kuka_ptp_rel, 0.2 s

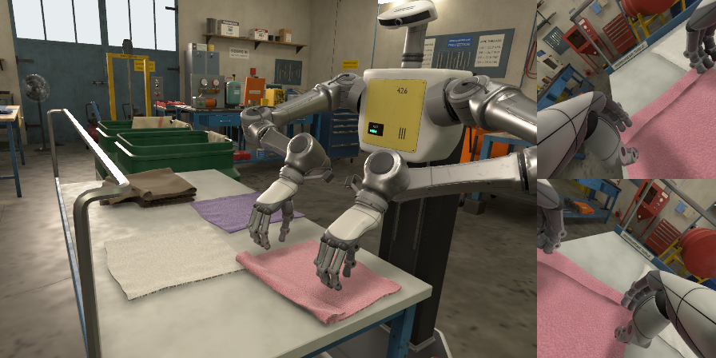R joints 71 21 -84 100 34 -81 94, 620 95 866, -2 0 -100, 100 10 -2, 37, tips 14 24 134, 25 78 135, 6 78 135, -11 78 131. L joints 49 71 -74 124 30 -65 85, 598 294 866, -2 0 -100, -100 -9 2, 37, tips 14 -24 134, 25 -77 135, 7 -77 135, -11 -78 132. Torso joints 718. Base. Camera 1075 747 1236, -53 -80 -26, -84 54 4

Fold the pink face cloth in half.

R: PTP_REL {A1 -1.10, A2 -0.56, A3 -1.47, A4 0.51, A5 -2.49, A6 -0.62, A7 1.79}
L: PTP_REL {A1 -2.26, A2 -0.34, A3 -0.20, A4 0.11, A5 -3.47, A6 0.47, A7 1.48}
L: GRIP(37.4)
